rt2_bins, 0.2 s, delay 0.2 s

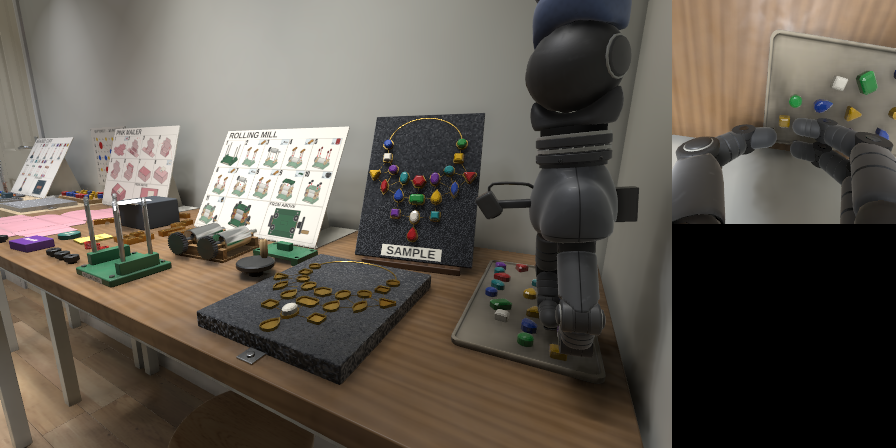R -228 -799 30, -9 -5 -99, 54 -84 -1, 16, tips 0 -20 159, 15 19 160, -15 19 160. Base. Camera -388 -424 228, 84 -50 -23, -51 -86 -1

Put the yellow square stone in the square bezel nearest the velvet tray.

0 128 128 123 128 128 128 227 128 128 128 128 128 128 128 128 128 128 128 128
